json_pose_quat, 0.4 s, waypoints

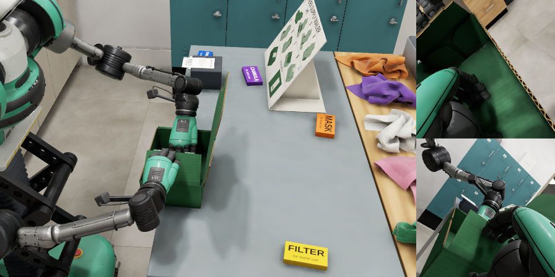R 460 -115 902, 4 66 -75, 4 75 66, 59, tips 15 9 125, 21 84 125, 4 83 125, -12 85 122, -27 84 111. L 483 44 817, 0 -1 -100, 4 100 -1, 53, tips 15 -12 124, 20 -78 125, 4 -83 125, -12 -83 121, -27 -86 110. Base. Camera 639 -1042 1719, -5 80 -60, 100 8 2
{"right": {"position": [0.460, -0.115, 0.902], "rotation": [0.011, 0.027, 0.936, 0.351], "gripper": 0.059, "thumb": [0.015, 0.009, 0.125], "index": [0.021, 0.084, 0.125], "middle": [0.004, 0.083, 0.125], "ring": [-0.012, 0.085, 0.122], "little": [-0.027, 0.084, 0.111]}, "left": {"position": [0.483, 0.044, 0.817], "rotation": [0.000, 0.022, 1.000, -0.005], "gripper": 0.053, "thumb": [0.015, -0.012, 0.124], "index": [0.020, -0.078, 0.125], "middle": [0.004, -0.083, 0.125], "ring": [-0.012, -0.083, 0.121], "little": [-0.027, -0.086, 0.110]}, "base": [0.000, 0.000, 0.000]}

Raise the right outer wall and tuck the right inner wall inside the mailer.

{"right": {"position": [0.461, -0.101, 0.872], "rotation": [0.008, 0.031, 0.963, 0.267], "gripper": 0.060, "index": [0.021, 0.085, 0.125], "middle": [0.004, 0.085, 0.125], "little": [-0.028, 0.088, 0.109]}, "left": {"position": [0.482, 0.046, 0.805], "rotation": [-0.003, 0.020, 1.000, -0.003], "gripper": 0.054, "index": [0.021, -0.081, 0.125], "middle": [0.004, -0.081, 0.125], "little": [-0.027, -0.085, 0.110]}, "base": [0.000, 0.000, 0.001]}
